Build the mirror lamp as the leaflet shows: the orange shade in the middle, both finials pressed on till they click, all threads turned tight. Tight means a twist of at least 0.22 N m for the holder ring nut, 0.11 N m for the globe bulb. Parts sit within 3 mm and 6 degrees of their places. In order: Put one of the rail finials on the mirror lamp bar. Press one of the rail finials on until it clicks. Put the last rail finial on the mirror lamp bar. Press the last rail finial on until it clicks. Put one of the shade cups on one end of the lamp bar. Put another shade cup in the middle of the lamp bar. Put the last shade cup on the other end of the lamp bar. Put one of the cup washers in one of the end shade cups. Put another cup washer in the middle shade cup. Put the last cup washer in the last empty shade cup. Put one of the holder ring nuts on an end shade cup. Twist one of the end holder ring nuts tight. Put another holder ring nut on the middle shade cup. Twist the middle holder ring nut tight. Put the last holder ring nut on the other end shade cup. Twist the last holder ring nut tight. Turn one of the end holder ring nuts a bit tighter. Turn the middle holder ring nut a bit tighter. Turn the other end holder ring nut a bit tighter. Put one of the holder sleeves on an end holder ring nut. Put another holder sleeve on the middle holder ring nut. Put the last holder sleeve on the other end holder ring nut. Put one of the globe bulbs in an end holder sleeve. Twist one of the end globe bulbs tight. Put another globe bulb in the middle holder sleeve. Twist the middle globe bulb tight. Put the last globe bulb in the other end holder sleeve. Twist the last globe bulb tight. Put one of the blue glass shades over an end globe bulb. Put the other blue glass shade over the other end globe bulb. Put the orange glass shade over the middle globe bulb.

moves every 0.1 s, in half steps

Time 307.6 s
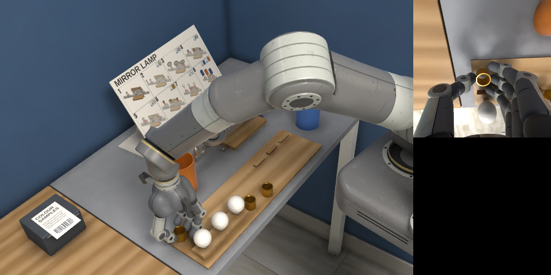C538 R464724443502600503570497571028t500476675i530521677m500527679r470520677e529592404

R500448500
R503434506
R504422513
R509428536
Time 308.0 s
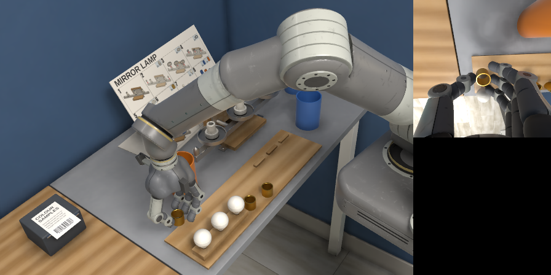C538 R465711444501600503570497571028t500476675i530521677m500527679r470519677e535584405

R518450565
R524468588
R526476597
R528476598
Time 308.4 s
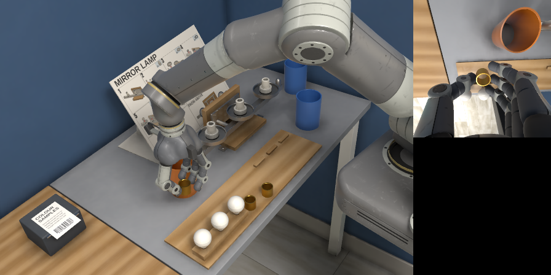C538 R470701465502600502570497571028t500476675i530521677m500527679r470519677e537578414

R528476598
R528476598
R528476595
R526476597e493498542
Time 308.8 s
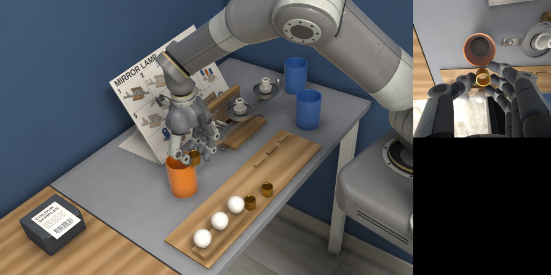C538 R477696486502600502570497571028t500476675i530521677m500527679r470519677e537575426

R526476597
R526478597
R528476598
R528476595
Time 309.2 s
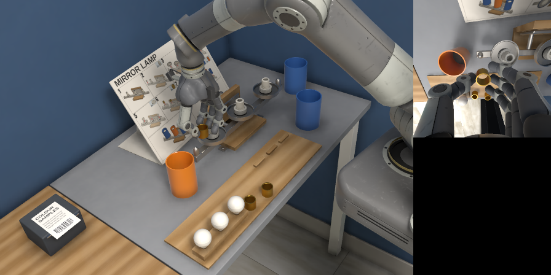C538 R483690508502600502570497571028t500476675i530521677m500527679r470519677e535575437

R525478592t500505499i500499500m500491498r500499500
R521482580
R518490563
R512504538
